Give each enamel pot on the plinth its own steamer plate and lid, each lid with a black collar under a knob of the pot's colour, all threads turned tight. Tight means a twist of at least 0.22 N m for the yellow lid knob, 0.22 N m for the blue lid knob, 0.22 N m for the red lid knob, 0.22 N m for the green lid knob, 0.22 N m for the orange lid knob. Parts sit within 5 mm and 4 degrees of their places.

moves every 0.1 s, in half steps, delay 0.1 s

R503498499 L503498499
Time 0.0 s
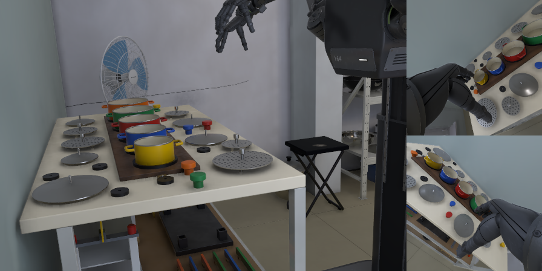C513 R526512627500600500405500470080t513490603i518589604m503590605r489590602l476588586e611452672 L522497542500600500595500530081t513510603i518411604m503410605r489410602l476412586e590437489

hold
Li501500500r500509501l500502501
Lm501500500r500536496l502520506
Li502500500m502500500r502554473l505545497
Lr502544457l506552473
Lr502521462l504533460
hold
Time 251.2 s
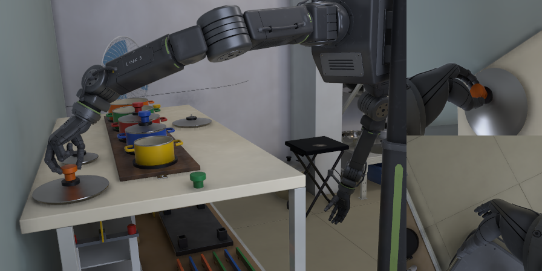C513 R617683634430563467540573555080t513490603i518589604m503590605r489590602l476588586e650569613 L419566470501600500593499536028t513482604i520442605m505442605r492467549l482467544e510499461

L503508499500606500500
L503506499499596502500
L501504498501584503500t502481495i499512497m500510497r499499499l500499500
L503500499501562503500t501492499i499505499m500504499r500500499
L503496499501538503500t499500500i500499500m500499500r500501500l500501500
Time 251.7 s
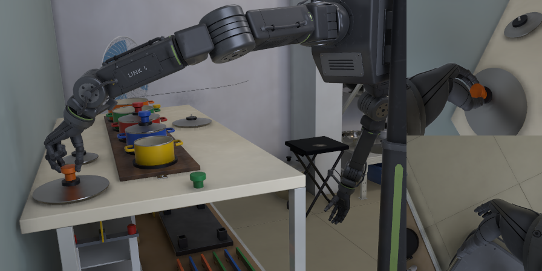C513 R617683634430563467540573555080t513490603i518589604m503590605r489590602l476588586e650569613 L419566471501600500592499462028t513482604i520442605m505441605r492465548l482466543e509500462

L503496497500502500500t499501500r500501501l500501500
L503498497500466500500t499501500i500498500m500498500
L503498499500434500500t499502500i500498500m500498500
L502496501500412500500t500504500i500495500m500495500
L499494502499400502500t500504500i500493500m500494500r500500502l501501502
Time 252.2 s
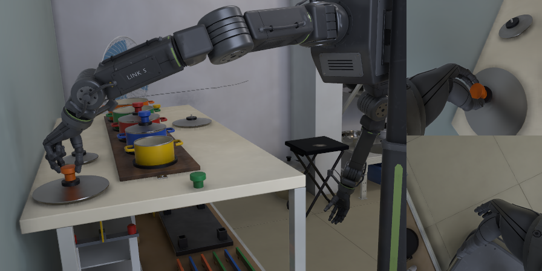C513 R617683634430564467540573555080t513490603i518589604m503590605r489590602l476588586e650569613 L419566470502600499595498468033t512484604i520439605m505438605r492466549l482466543e511500460

L498494499499394504500i500496500r500499504l501501504
L496494499498392506500m501499500l500500503
L499494497498390506500r500500503l500500502
L501494498499390504500t501500500r500501502l500500501e460502547
Re500500500 L501496498497390503500t501498500i500502500m500501500r500500503l500500503
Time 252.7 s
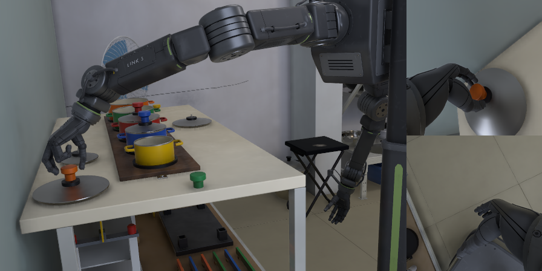C513 R617683634430564467540573555080t513490603i518589604m503590605r489590602l476588586e650569613 L419566470501600501592499540042t512488604i520433605m505433605r492466552l482467547e510499461

L503496499497400501500t501495500i500505500m500504500e448498571
Re509500505 L504496501497412501500t500495500i500505500m500504500
L506494502497440501500t500496500i500505500m500504500
L504494499498466499500t500496500i500506500m500504500
L504496499m500504500
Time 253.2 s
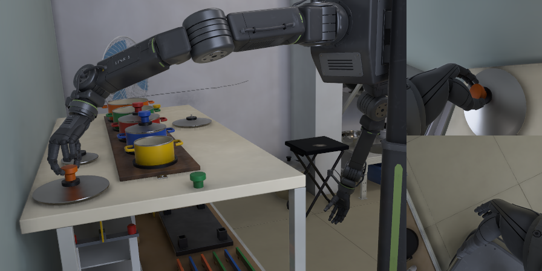C513 R617683634430564467540573555080t513490603i518589604m503590605r489590602l476588586e650569613 L419566470500600500545500590033t513483604i520439606m506438605r492466555l482467550e501500474

Lt500498500i500502500m500501500
Lt501488498i499505499m500504499r500500499l501500499
Lt502478494i498509497m499508497r500500497l501500498
L502498501500508500500t502475492i498512496m499511496
L503500499500528500500l500500498
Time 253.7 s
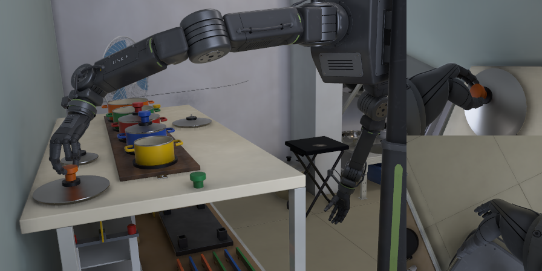C513 R617683634430564467540573555080t513490603i518589604m503590605r489590602l476588586e651569613 L419566470500600500542500591028t512481604i520441605m505439605r492466554l482467548e500500475

L503502499500554500500t503476492i499514496m500513496r500500498l500500498
L503502499502578501500r500500498
L502504501502596501500t502476492r500500498l500500498
L501506503502604501500
L501506503500606500500t501476492m500512496r500500498l500499498
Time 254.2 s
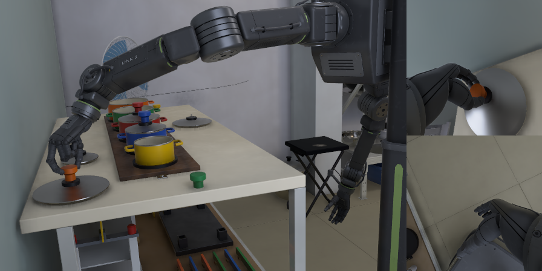C513 R617683634430563467540573555080t513490603i518589604m503590605r489590602l476588586e650568613 L419566470501600500578499563027t514481604i521442605m505440605r492466551l482467546e506499466

L503508503500608500500
L503510503500608500500
L503508503502608501500r500499498l500499499
L502506501501602503500
L502504501501592503500
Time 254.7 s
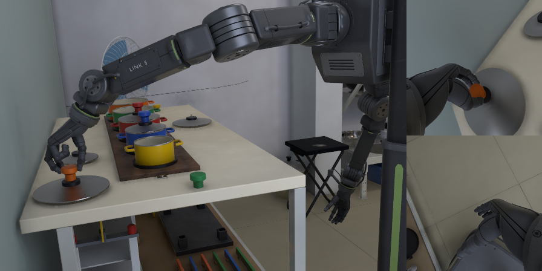C513 R617683634430563467540573555080t513490603i518589604m503590605r489590602l476588586e650568613 L420566471502600500600498491027t512480604i521442605m505439604r492465548l482465544e512499459

L502502501501574503500t501485496i498508498m500508498
L502498501501550503500t500497500i500501500m500501500r500500501
L502496501501520503500t500501500i500499500m500499500
L503496499500484500500t500501500i500498500m500498500
L503498497500450500500t499501500i500498500m500497500
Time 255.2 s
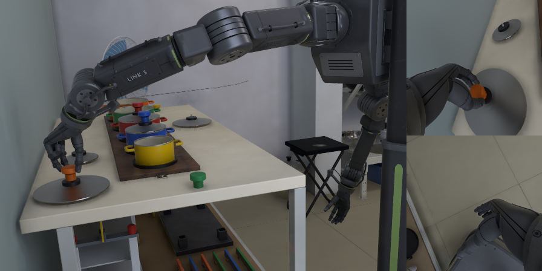C513 R617683634430564467540573555080t513490603i518589604m503590605r489590602l476588586e650569613 L420566470500600500589500454031t513483604i521441605m504439604r492465548l482465543e509500462

L503498497500422500500t499501500i500497500m500497500
L501496498499404502500t500505500i500494500m500494500r500500502l500500501
L498494499501396503500i499493500r500501504l501502503
L496492499501392504500i499496500m501497500l500502504
L498494499499390504500m501501500r499500503l500501502
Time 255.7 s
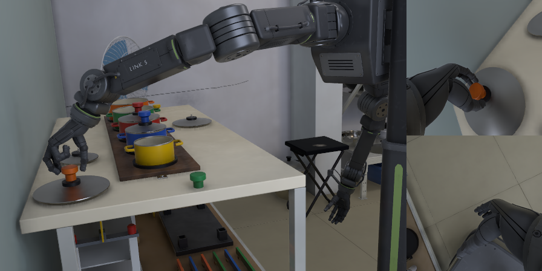C513 R617683634430564467540573555080t513490603i518589604m503590605r489590602l476588586e650569613 L420566470502600500599498510042t512487604i521434605m504432605r492466551l482466545e513499458

L499494497497390503500r499500503l500500501
L501496498497390503500r500500502l500500501e456502554
Re500500500 L503496499497394503500t500495500i500504500m500503500r500500502l500500503
L504496499497406501500i500505500m500508500e450498569
L504496499497424501500i500505500m500504500
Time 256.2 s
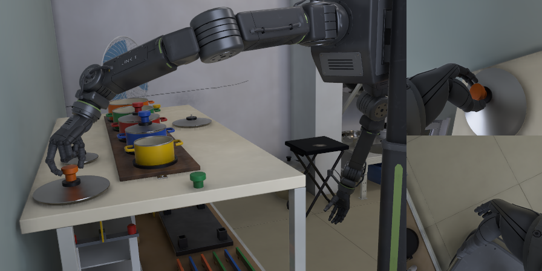C513 R617683634430564467540573555080t513490603i518589604m503590605r489590602l476588586e650569612 L419566470500600501564499577039t512486604i520435605m505435605r492466555l482467549e506500466

L504494501498454499500t500496500i500505500m500504500
Lt500496500i500505500m500499500
L504496501500492500500t500501500i500502500
Lt501493499i499503499m500504499
Lt502483496i499507498m500508498r500500497l501500498
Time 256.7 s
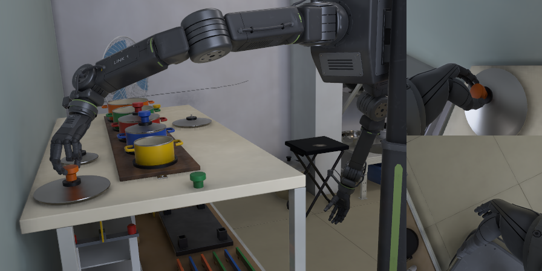C513 R617683634430564467540573555080t513490603i518589604m503590605r489590602l476588586e650569612 L420566470500600500541500591032t512484604i520440605m505438605r492466555l482467550e501500474

L504498499500502500500t502485497i499506499m500507499
L503498499500518500500t502488498i499505499m500505499
L503500499498542499500t502486497i499507499m499506499r500500498l501500498
L501502498500568500500t501485496i499508498m499507498r500500498
L501504498500588500500t500483496i499509498m500507498r500500498l500500498
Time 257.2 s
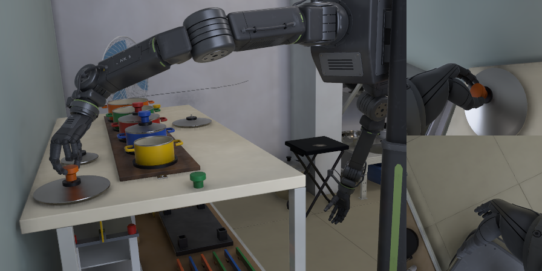C513 R617683634430563467540573555080t513490603i518589604m503590605r489590602l476588586e650569612 L420566470500600500553500585029t514481604i520440605m505440605r492466552l483467547e502499472

L502506501500600500500t500480494i499510497m500508497r500500498l500500498
L502506501500604500500t500478493i499511497m500509497r500500498
L502508501500606500500t500477493r500500498l500500498
L502510501503608499500t501478493m500510497r500499498l500499498
L504508501503608499500
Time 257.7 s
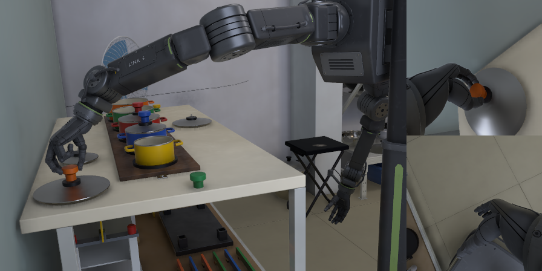C513 R617683634430563467540573555080t513490603i518589604m503590605r489590602l476588586e650568612 L420566470501600500598499522028t512480604i520440605m505439604r492466549l482466544e512499459

L503508499502606501500
L501506498501596503500
L501504498501584503500t502482495i498510498m500510497r500499499l500499500
L502500501501562503500t500492498i499504499m500504499
L502496501501538503500t499500500i500499500m500499500r500501500l500501500
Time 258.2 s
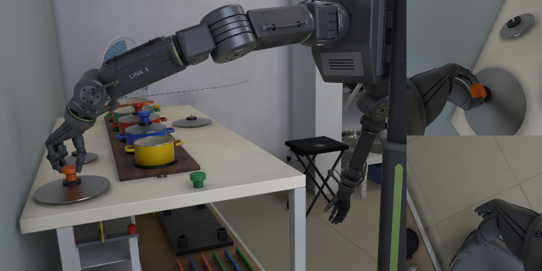C513 R617683634430563467540573555080t513490603i518589604m503590605r489590602l476588586e650569612 L420566470501600500592499462028t512480604i520440605m504440604r492465548l482465543e511499460

L503496499500502500500t499501500r500501501l500501500
L503496497500466500500t499501500i501498500m500498500
L503498497500434500500t500501500i500498500m500497500
L502496501500412500500t500503500i500496500m500495500
L500494500499400502500i500496500
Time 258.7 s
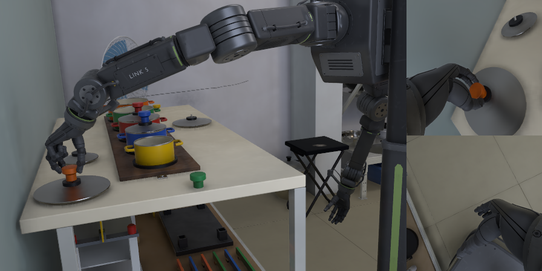C513 R617683634430564467540573555080t513490603i518589604m503590605r489590602l476588586e650569612 L420567470502600500598498481035t512484604i520436605m504435604r492466548l482466543e512499458

L497494501499394504500m500498500
L498494499498392506500t500503500i500499500m500500501r500500502l501501503
L499494497498390506500t501502500r500501505
L501496496497390503500m501500501l500501505
L501496496497390503500t501499500i499501500m501501500r500500505l500500505e451504561
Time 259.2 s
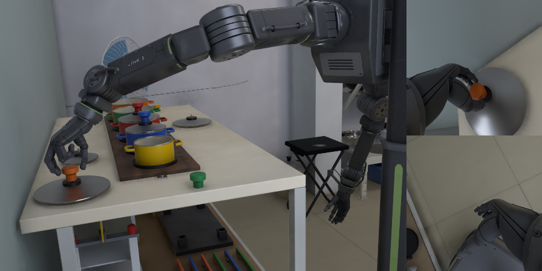C513 R617683634430564467540573555080t513490603i518589604m503590605r489590602l476588586e650569612 L420566469501600501584499554041t512487604i520434605m505433605r492467552l482467546e509499462

Re506500502 L503496499497400501500t500495501i499505501m501505500
L504494501497412501500e453500568
L506496502497438501500i500504500m500505500
L504494501t500501500i500505500m500505500
Lt501496499i500503499m500502499
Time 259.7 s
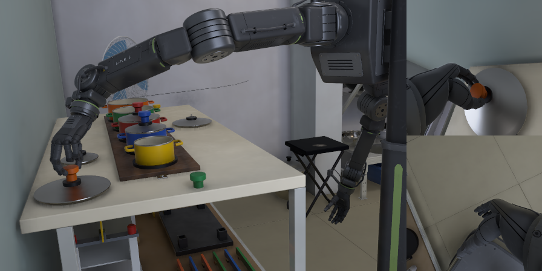C513 R617683634430564467540573555080t513490603i518589604m503590605r489590602l476588586e650569613 L420566470500600500544500590032t512483605i520438606m505438605r492466555l482467550e502500472

Lt502486497i499507499m500505499r500500499l500500498
Lt503475493i499509498m499508497r500500497
Lt503473491i499512497m499510496l501500498
Li499514496m500512496l501500498
Lt502475492i498515496r500500498
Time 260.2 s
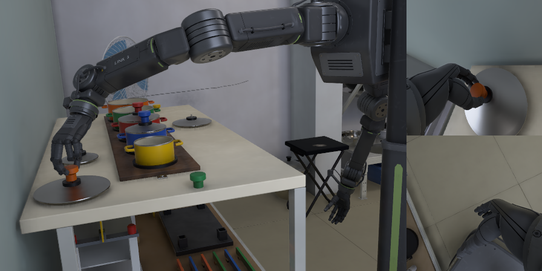C513 R617683634430564467540573555080t513490603i518589604m503590605r489590602l476588586e650569613 L420566470500600499541501591028t513480604i520440606m505440605r492466553l482467548e501500474

L504496499r500500498l500500498
Lt502476492i498514496r500500498l500500498
Lt502478493i499513497m499511496r500500498
Lt502480494i499512497m499510497r499500498l500500498
Lt502481494i499511497m499509497r499500498
Lt502482495r500499498l500499498
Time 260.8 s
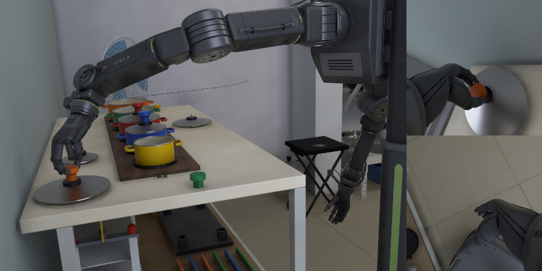C513 R617683634430564467540573555080t513490603i518589604m503590605r489590602l476588586e650569613 L420566469500600499542501591028t512481604i521440605m505440605r492466549l482467544e501500474

Li498510498
L502496501500508500500t502480494i498511497m500510497r500499499
L503498499503528499500t502479494r500499499l500499499
L503500499503554499500i499512497
L503502499502578501500t502478493
L503502499502594501500t502477493i498513497r499499500
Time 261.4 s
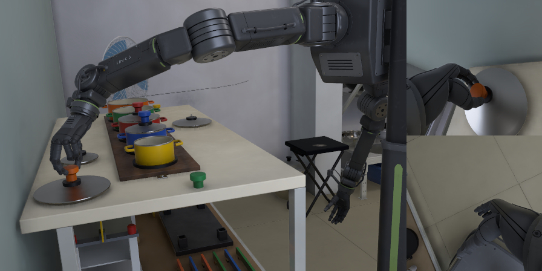C513 R617683634430564467540573555080t513490603i518589604m503590605r489590602l476588586e650569613 L420566469501600500553500585028t513481604i520440605m505440605r492465547l482465543e503499470

L502504501502604501500
L502506501500606500500
L502508501500608500500
L504508501500608500500
L502508501502608501500
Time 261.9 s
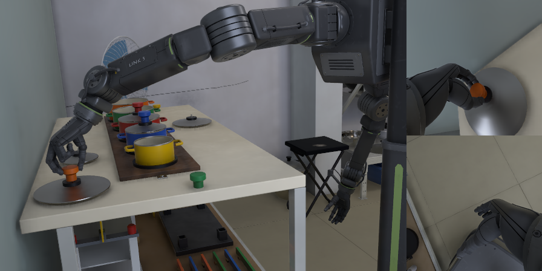C513 R617683634430563467540573555080t513490603i518589604m503590605r489590602l476588586e650569612 L420566470501600500598499521028t513481604i519440605m505440605r491464547l482465543e512499458

L501506498502602501500m500511497
L501504498501590503500
L501500498501574503500t501485496i499508498m500507498
L502496501501550503500t500497500i500501500m500501500
L503496499502520501500t499501500i500499500m500499500
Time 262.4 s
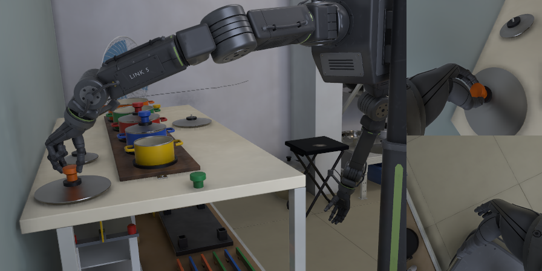C513 R617683634430563467540573555080t513490603i518589604m503590605r489590602l476588586e650569613 L420566470501600500592499461028t513481604i519440605m505440605r491464547l482465543e511500460

L503496499500482500500t499501500i500498500m500498500
L504498499500450500500t499501500i500498500m500497500
L502496501500422500500t499502500i500498500m500497500
L502494501500406500500t500506500i500495500m500494500r500500501l500501502
L499494502499396502500t500505500i500495500r501503503
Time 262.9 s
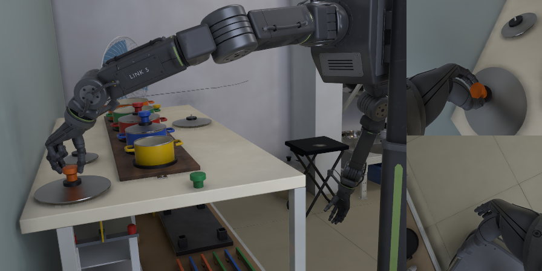C513 R617683634430564467540573555080t513490603i518589604m503590605r489590602l476588586e650569613 L420566469502600500597498474034t513484605i520437605m505437605r491464547l482465543e512499458

L498494499499392504500t500503500i500497500m500498500r500502505l501502505
L498494499498390506500r500501503l500500503
L499496497497390503500r500500502l500500502
L501496498497390503500r500500502l500500501
L501496496497394501500t500495500i500505500m501504500r500500504l501501503e448502564
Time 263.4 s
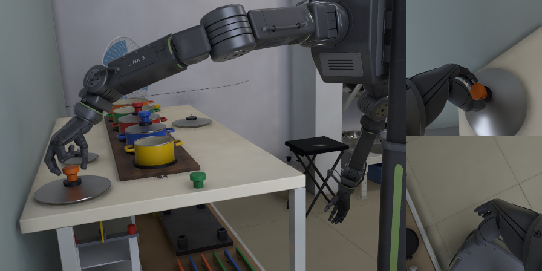C513 R617683634430564467540573555080t513490603i518589604m503590605r489590602l476588586e650569613 L420566470501600501588498547043t512488605i520433605m505433605r491466552l482466547e510499461

Re502500501 L504496499497404501500m501505500
L504494501497424501500t500495500i500505500
L506496500498452499500t500495500i500506500m500505500
Lt500501500i500505500m500505500
L504498499t500498500i500502500m500501500
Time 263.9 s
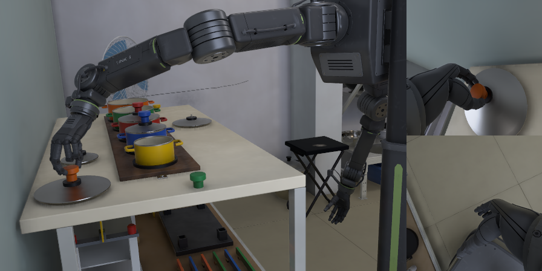C513 R617683634430564467540573555080t513490603i518589604m503590605r489590602l476588586e651569613 L420566469500600501543500590031t512483605i520439606m506439605r492466556l482467550e502500473

Lt501487497i499505498m499504498r500500498l500499499
Lt502476493i499508497m499507497l500500498
Lt503474492i499511497m499510497r500500497l501500498
Lm500511496l501500498
Li499514497m500512496r500500498l501500498
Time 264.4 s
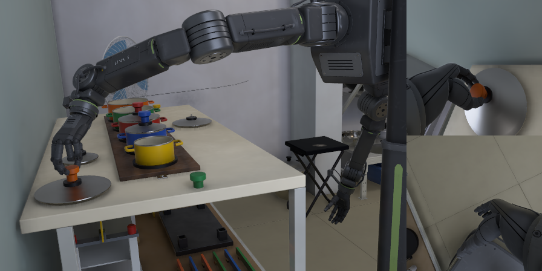C513 R617683634430564467540573555080t513490603i518589604m503590605r489590602l476588586e651569613 L420566469500600500541499591028t512480604i520440605m505440605r492466553l483467548e501500473

L503498499500508500500r500500498l500500498
L503500499500530500500t503476492r500500498l500500498
L503502499500554500500
L503502499500578500500t502476493i498512497r500500498l500499498
L501504498500594500500
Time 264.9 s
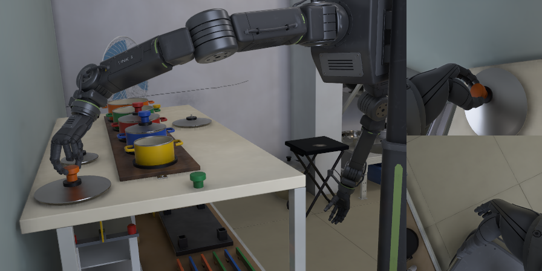C513 R617683634430563467540573555080t513490603i518589604m503590605r489590602l476588586e651569613 L420566469501600500558500582028t513481604i521441605m505441605r492466550l482467545e503500470

L500506500500604500500t501478493m500510497r500499498
L500508500500608500500i498511497m500509497r500499498l500499499
L502510501502608501500t501479494
L502510501502608501500t501478493r500499499l500499499
L502510501502606501500t502476493i499513497m500511497
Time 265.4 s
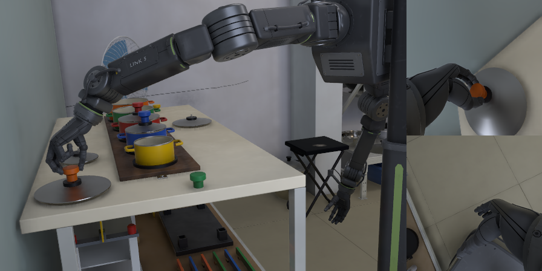C513 R617683634430563467540573555080t513490603i518589604m503590605r489590602l476588586e650569613 L420566470502600500599498514028t512480604i520440605m505440604r492465548l482465543e512499458

L500508500499602502500m500512497
L501506498499592502500r500499499
L500504500501574503500t502485496i499508498m500508498
L502500501501550503500t500497500i499501500m500501500r500501500
L502498501502520501500t499500500i500499500m500499500r500501501
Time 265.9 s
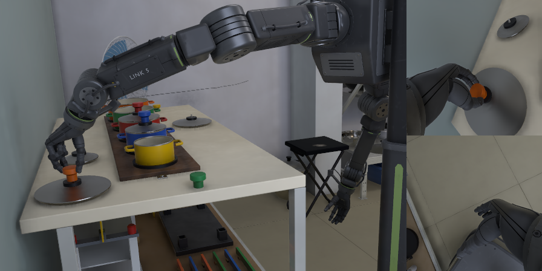C513 R617683634430563467540573555080t513490603i518589604m503590605r489590602l476588586e650569613 L420566469501600499591499458028t512481604i520441605m505440605r492464547l482465543e511500460

L503498499500484500500t499501500i500498500m500498500
L503500499500450500500t500501500i500498500m500497500
L503498499500422500500t500502500i500497500m500497500
L502496501499406502500t500506500i500495500m500495500r500500502l500501502
L499492502499396502500t501505500i500494500r500502503l500501503
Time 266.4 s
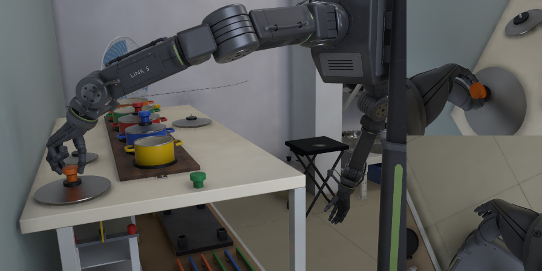C513 R617683634430564467540573555080t513490603i518589604m503590605r489590602l476588586e650569613 L421567469502600499598498481035t511484604i520437605m505436605r492465548l482465543e512499458

L498492499499392504500t501503500i500497500m500498500r500501505l501502503
L496494499498390506500l501501504
L499496497498390506500i500501500l500500503
L501496498497390503500r500500502e456506552
Re500500500 L503496497497394501500t501495500i500504500m500504500r500500503l500500502
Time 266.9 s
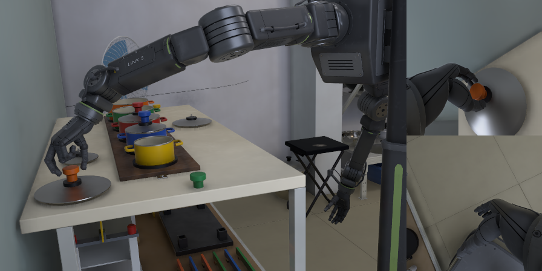C513 R617683634430564467540573555080t513490603i518589604m503590605r489590602l476588586e650569613 L420566469501600501584499554042t512488604i520433605m505433605r492466553l482467548e510499461

L504494499497406501500i500505500m500509500e451500568
Re507500505 L504496501497424501500t500495500i500505500m500504500
L504494501497452501500t500496500i500505500m500504500
Lt500499500i500505500m500499500
L504496499t501498500i500501500m500501500
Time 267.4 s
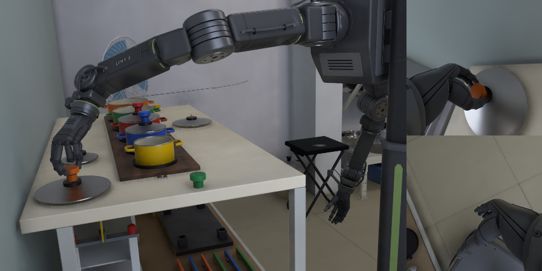C513 R617683634430564467540573555080t513490603i518589604m503590605r489590602l476588586e650569613 L420566469500600500543500590032t512483605i520439605m505439605r492466556l482467550e502500472

Lt501488498i499505499m500506499r500500498l500500499
Lt502478494i498509498m500510497l500500498
Lt503475492i498511497m500511496r500500497
L503498499500502500500t503475492i498514497m500513496l501500498
L503498499500518500500i499514496r500500498l501499498
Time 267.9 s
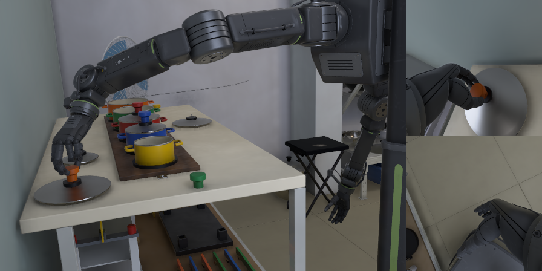C513 R617683634430564467540573555080t513490603i518589604m503590605r489590602l476588586e651569613 L420566469500600499542500591028t513480604i520440605m505440605r492466553l482467548e502500473

L503500499501542498500t502476492r500500498
L503502499503568499500r500500498l500500498
L501504498502588501500t501477493i498512497m500511496r500500498l500500498
L500506500502600501500i498511497r500500498
L502506501502606501500t501478493r500500498l500500498
